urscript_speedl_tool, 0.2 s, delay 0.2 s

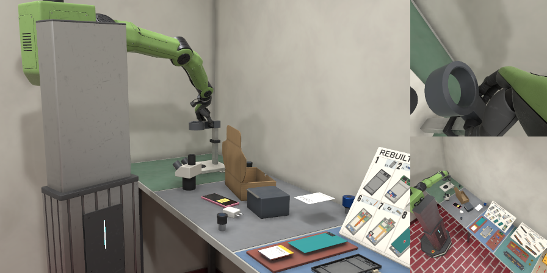R 12 338 2070, 41 89 22, -48 0 88, 50, tips 15 14 124, 24 79 125, 6 79 126, -10 43 55. Base. Camera 561, 0 19 98, 100 0 0

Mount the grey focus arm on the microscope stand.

speedl(in_tool([0.037, 0.000, 0.076, 0.02, 0.02, -0.02]), a=5)
rq_move(161)
set_thumb([0.000, 0.000, 0.000])
set_index([0.000, 0.000, 0.000])
set_middle([0.000, 0.000, 0.000])
set_ring([0.000, 0.000, 0.000])
set_base([0.000, 0.000, 0.00])
